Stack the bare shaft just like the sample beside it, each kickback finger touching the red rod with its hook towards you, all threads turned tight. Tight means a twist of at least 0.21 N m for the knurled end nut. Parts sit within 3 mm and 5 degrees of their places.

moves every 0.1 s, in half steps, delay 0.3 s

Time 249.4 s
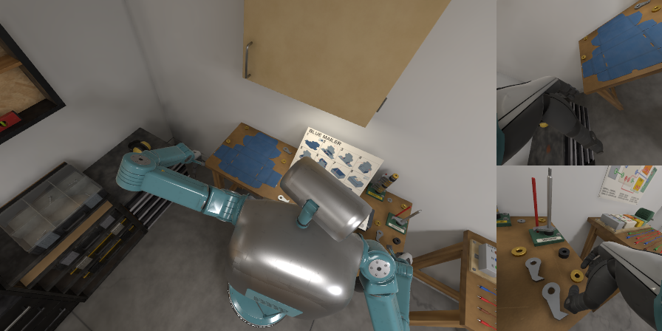C555 R688778314497590544600499508027t516518607i516575608m506544574e625722231 L445740409498599483490483402096t515512623i521394624m504394625e422643340

R513534503
R503528500
R500516500
hold
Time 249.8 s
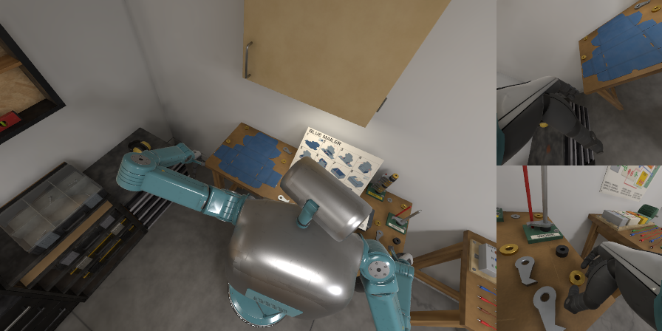C555 R694785315496590544600500508027t516518607i516575608m506544574e629724235 L445740409498599483490483402096t515512623i521394624m504394625e422643340

R498506499499500502500i500501500
hold
hold
Rt500503500i500498500
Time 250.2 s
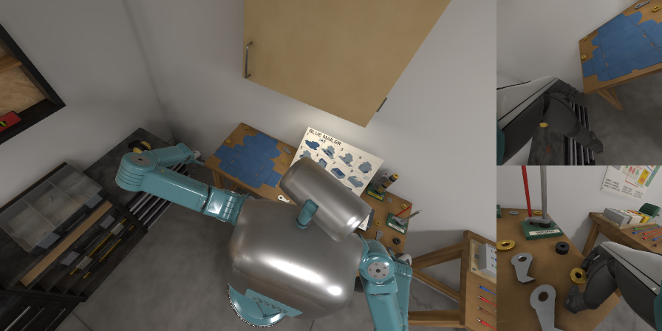C555 R695788315497590544600500508026t517518606i516575608m506544574e629726236 L444740409498599483490483402096t515512623i521394624m504394625e422643340

R500506500t500505500i500495500
hold
Ri500496500
Ri501496500
Ri500496500
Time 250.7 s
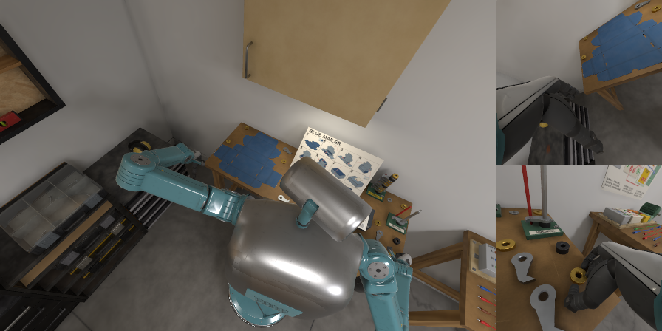C555 R695788315496590544600500508023t517521606i517572607m506544574e629726236 L444740409498599483490483402096t515512623i521394624m504394625e422643340

Rt499497501i501496501
R501504498t499501500i500499500
Rt500506498i501496498m500500498
Rt500511497i501493496m500500497
Rt500511497i501491496m500500497
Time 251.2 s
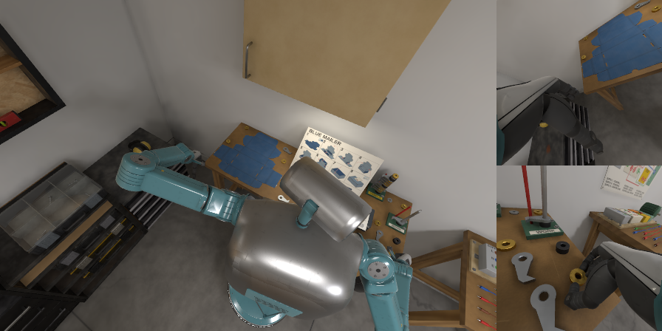C555 R695789315496590544600500508019t518521606i517567608m506544574e629726236 L444740409498599483490483402096t515512623i521394624m504394625e422643340

Rt500511497i502489496m500500497
Rt500511497m500500497
Rm500500497
Rm500500497
hold
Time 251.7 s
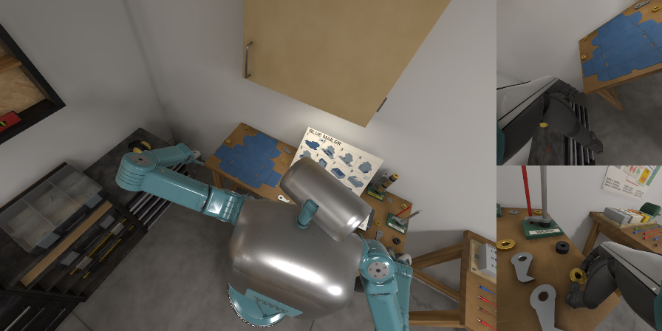C555 R695789315496590544600500508017t518524606i517567607m506544571e629726236 L444740409498599483490483402096t515512623i521394624m504394625e422643340

Rm500500497
hold
Rm500500497
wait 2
R500496500m500501499
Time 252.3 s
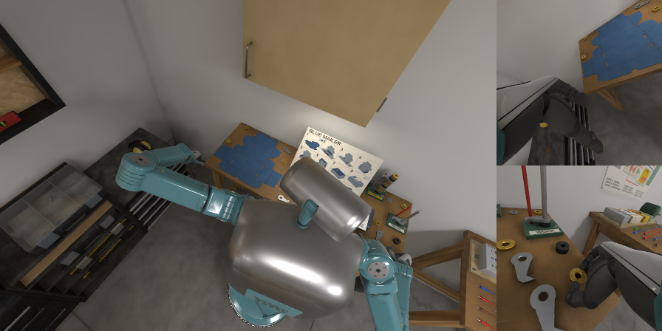C555 R695788315496590544600500508016t518525606i518568608m506544565e629726236 L444740409498599483490483402096t515512623i521394624m504394625e422643340

R500484500
R503464505t500509497i501490496
R508444512t500505498i500493498
R516418524t500504498i500494498e538472496
R525396538e556464503
